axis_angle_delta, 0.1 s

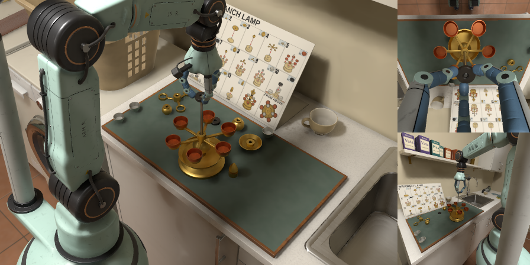R 361 -9 276, 0 0 -100, 51 86 0, 28, tips 0 -20 147, 23 13 147, -18 11 147. Base. Camera -315 -627 1014, 53 49 -69, 68 -73 0

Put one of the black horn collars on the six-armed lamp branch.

position: 0.0 0.0 -0.6; rotation: 0.81 -0.58 0.00 2.5; gripper: 1.3; thumb: 0.0 0.6 -0.2; index: -0.8 -0.5 -0.3; middle: 0.8 -0.5 -0.4
base: 0.0 0.0 0.0
